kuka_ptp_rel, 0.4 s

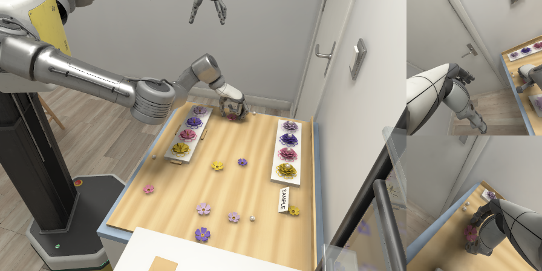R joints 67 25 -81 84 33 -80 98, 731 -21 33, 1 -1 -100, 96 -29 1, 49, tips 13 18 134, 26 83 136, 6 83 136, -11 44 72. L joints 74 62 -53 123 63 -91 73, 643 191 336, 0 0 -100, -100 0 0, 104, tips 9 10 133, 25 -112 135, 6 -113 135, -11 -113 131. Torso joints 738. Base. Camera 524 -952 702, 8 77 -64, 100 -9 1

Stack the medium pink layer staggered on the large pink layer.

R: PTP_REL {A1 -0.29, A2 -0.38, A3 -0.15, A4 -0.80, A5 -0.29, A6 0.51, A7 -0.07}
R: GRIP(34.5)
R: SET_thumb({thumb_x 1.6, thumb_y 6.7, thumb_z 0.0})
R: SET_index({index_x 0.0, index_y -6.4, index_z -0.8})
R: SET_middle({middle_x 0.0, middle_y -7.0, middle_z -0.8})
L: PTP_REL {A1 0.00, A2 -0.03, A3 -0.02, A4 -0.09, A5 -0.01, A6 0.03, A7 -0.05}
